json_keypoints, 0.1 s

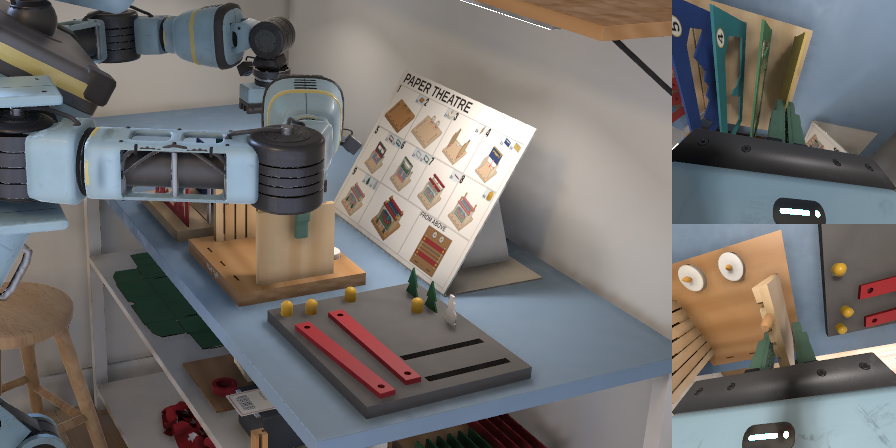R 499 -103 891, -1 0 -100, 7 -100 0, 24. L 590 287 897, -1 0 -100, 100 7 -1, 1. Base. Camera -74 -1633 1535, 36 86 -36, 93 -37 3
{"right": {"points": [500.5, -103.6, 1010.9, 497.8, -80.9, 891.0, 500.9, -125.3, 890.8]}, "left": {"points": [590.7, 286.9, 1016.7, 600.4, 288.2, 896.6, 579.3, 286.7, 896.8]}, "base": [0.0, 0.0, 0.000]}

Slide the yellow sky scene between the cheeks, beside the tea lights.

{"right": {"points": [500.5, -103.5, 1011.0, 497.7, -80.8, 891.1, 500.8, -125.2, 890.9]}, "left": {"points": [590.8, 286.9, 1016.7, 599.9, 288.1, 896.6, 580.0, 286.8, 896.8]}, "base": [0.1, -0.1, 0.000]}
